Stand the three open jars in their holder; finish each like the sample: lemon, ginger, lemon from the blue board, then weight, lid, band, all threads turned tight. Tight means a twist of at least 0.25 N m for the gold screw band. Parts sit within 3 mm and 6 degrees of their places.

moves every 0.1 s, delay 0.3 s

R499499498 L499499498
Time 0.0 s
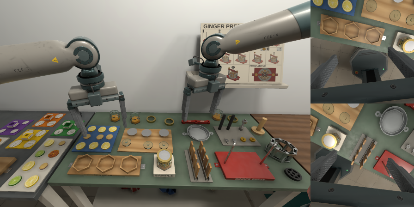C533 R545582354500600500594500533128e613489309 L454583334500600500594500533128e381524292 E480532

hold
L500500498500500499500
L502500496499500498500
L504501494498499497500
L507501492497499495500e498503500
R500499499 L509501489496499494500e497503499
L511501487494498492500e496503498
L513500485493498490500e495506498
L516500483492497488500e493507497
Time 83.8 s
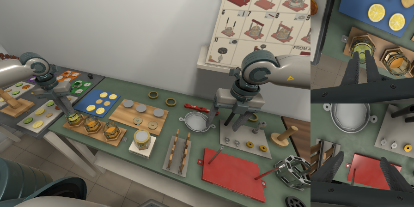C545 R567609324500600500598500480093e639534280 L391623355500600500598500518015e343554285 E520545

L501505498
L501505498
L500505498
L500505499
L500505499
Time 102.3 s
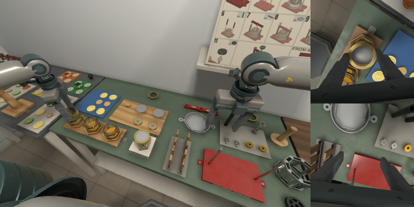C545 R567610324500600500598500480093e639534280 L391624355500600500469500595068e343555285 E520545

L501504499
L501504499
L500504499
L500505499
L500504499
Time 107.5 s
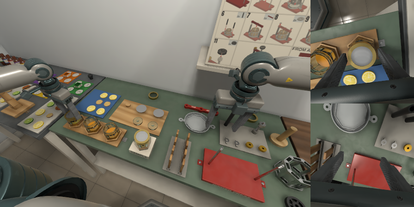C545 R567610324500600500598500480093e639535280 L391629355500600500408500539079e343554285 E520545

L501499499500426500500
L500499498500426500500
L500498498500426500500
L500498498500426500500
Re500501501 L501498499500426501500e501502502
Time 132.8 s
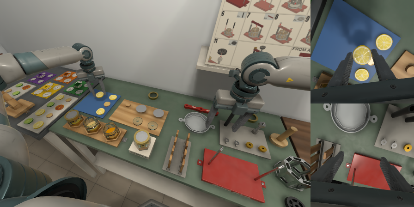C545 R567610323500600500598500480093e639534279 L414629396499600501595500532048e366551325 E520545

L507489425
L507493426
L507499432
L506506441
L504512458
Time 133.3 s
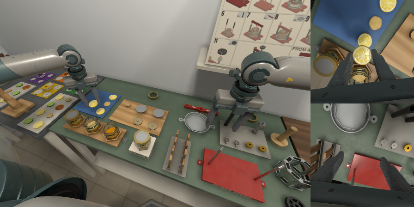C545 R567609324500600500598500480093e639534280 L416621367500600501595500532048e354551309 E520545

L503516475
L502513488
hold
hold
hold
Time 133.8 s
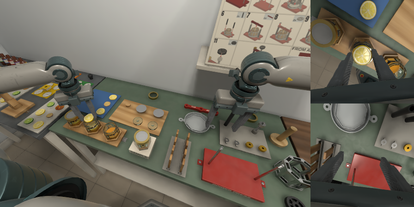C545 R567609324500600500598500480093e639534280 L418624346500600500595500532048e348553299 E520545

hold
L500499498
hold
hold
L501499498500500500513
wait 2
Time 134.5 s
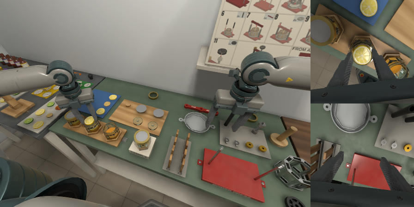C545 R567610324500600500598500480093e639534280 L418626345500600500595500532048e348553298 E520545

hold
L502498499
L508493501
L518489503
L534488506
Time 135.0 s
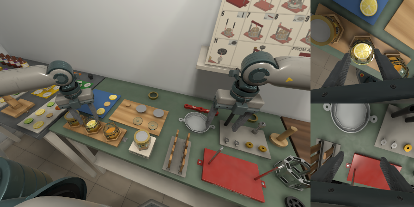C545 R567609324500600500598500480093e639534280 L418626345500600500595500532061e348553298 E520545

L550490509500500500497
L561494511e539491560
L567497513e544490563
L569500513
L569503512
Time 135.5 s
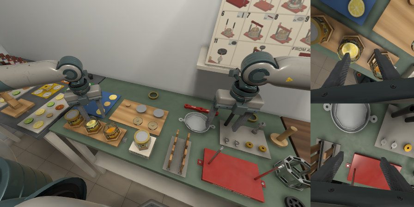C545 R567609324500600500598500480093e639534280 L430623347500600500595500532061e353552307 E520545

L568507512501500499497
L566511512
L559514511501500499497
L550516509
L538516506500500500497
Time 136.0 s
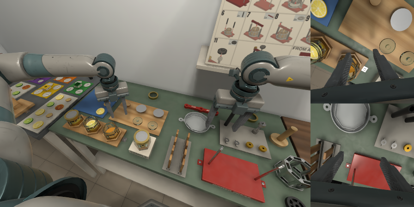C545 R567609324500600500598500480093e639534280 L457624353500600500595500532055e373549332 E520545

L526515504e527505517
L514510501500500500497
hold
L502501499501500499497
hold
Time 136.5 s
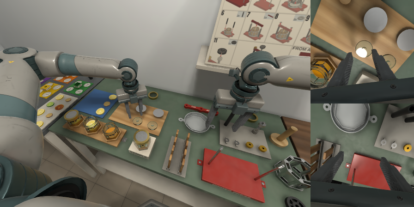C545 R567609323500600500598500480093e639534279 L474631356499600500595501532046e390551345 E520545

L500499499500500499497
L500499499500500500500
L500499499500500500497
hold
L500499499500500500497
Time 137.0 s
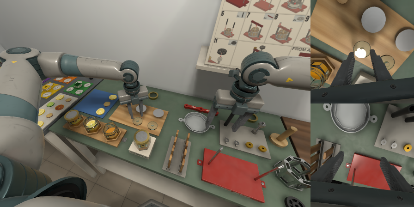C545 R567610323500600500598500480093e639534280 L475632356500600500595500532040e392552346 E520545

hold
L500499499500500500496
L501503499
L501510499
L501516499
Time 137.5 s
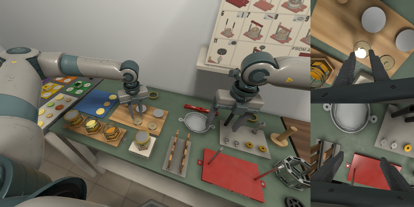C545 R567610323500600500598500480093e639534279 L475632357500600500595500532030e392552346 E520545

L500520499
L500520499
L500517499
L500511499
hold
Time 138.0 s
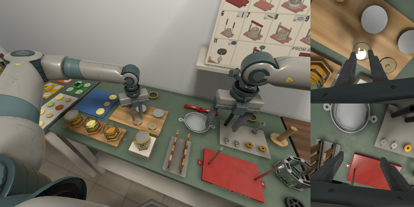C545 R567610323500600500598500480093e639534279 L475637357500600500595500532030e392554346 E520545

L500502499
hold
hold
L500499499500500500480
hold
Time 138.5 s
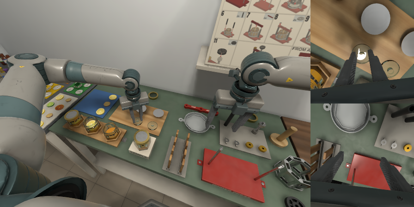C545 R567610323500600500598500480093e639534279 L475641357500600500595500532030e392557346 E520545

hold
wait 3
L498489498
L493479497
L482467495
Re499501501 L470460492e471480482
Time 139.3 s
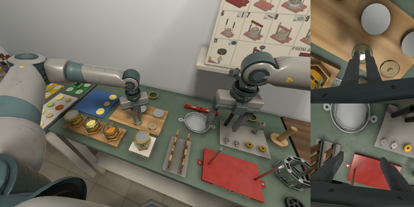C545 R567610323500600500598500480093e639534279 L475642357500600500595500532015e392557346 E520545

L457459490e461480473
L448462488
L442468486
L439474486
L438479485
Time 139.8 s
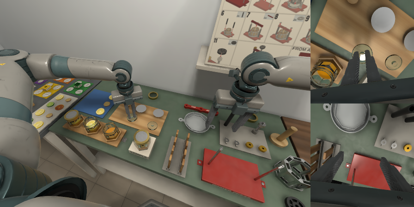C545 R567610323500600500598500480093e639534279 L467630355500600500595499532015e383551341 E520545

L437482485
L437487484
L438492485
L444500487
L453506489
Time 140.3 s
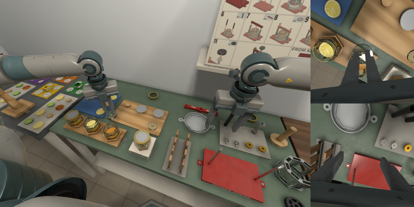C545 R567610323500600500598500480093e639534280 L443620350501600500595499532015e362549321 E520545

L467512492
L480514495
L491511497
hold
hold
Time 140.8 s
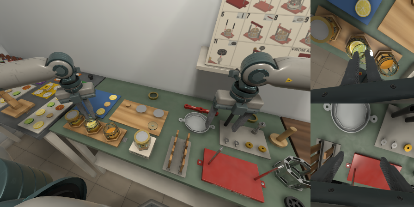C545 R567610324500600500598500480093e639535280 L421620346501600500595499532015e349552300 E520545

L500499498
hold
hold
hold
L501499499
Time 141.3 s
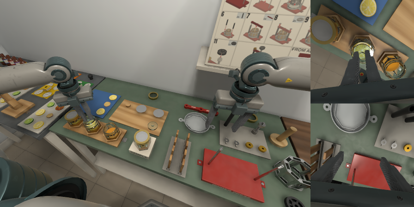C545 R567610324500600500598500480093e639535280 L418623345500600500595500532015e348553298 E520545

L501501499
L501503499
L501504499
L501505499
L501505499501500500500
L501505499
